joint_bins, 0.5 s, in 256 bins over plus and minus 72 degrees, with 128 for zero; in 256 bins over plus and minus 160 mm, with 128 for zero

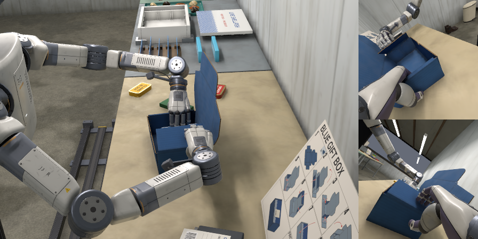R joints 47 29 -46 70 127 -65 -79, 582 -41 90, -2 70 -72, 5 72 69, 52, tips 15 13 124, 21 81 125, 5 80 125, -12 82 122, -27 84 109. L joints 61 43 -65 70 110 -79 -75, 558 216 16, -11 -6 -99, 7 99 -7, 3, tips 15 -38 123, 18 -57 125, 5 -56 123, -12 -55 121, -27 -58 108. Torso joints 651. Base. Camera 419 -1236 843, 10 87 -48, 99 -13 -4

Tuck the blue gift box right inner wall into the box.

151 120 104 125 101 124 161 144 128 128 128 129 127 128 128 129 128 128 128 128 128 128 128 128 128 128 128 128 128 128 0 128 128 128 128 128 128 128 128 128 128 128 128 128 128 128 128 128 128 128
